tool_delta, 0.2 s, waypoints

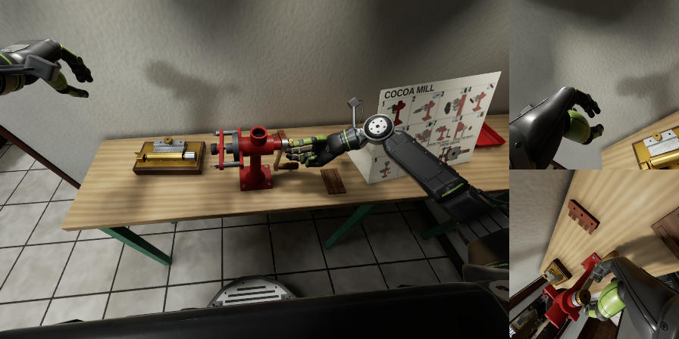R 111 442 396, -99 -1 -10, -4 97 26, 48, tips 11 13 124, 24 77 125, 6 77 125, -10 40 66, -21 39 59. L -375 244 406, -4 89 46, 9 46 -88, 20, tips 15 -29 124, 24 -64 125, 6 -64 125, -10 -40 66, -21 -39 60. Base. Head -5 54. Camera 586, 0 81 59, 100 0 0

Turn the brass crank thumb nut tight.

R508501499500500502487t508507500i500500500m500499500r500500500l500500500 L500500500499500499501t500500500m500500500r500500500l499500500 B500500500 E500500
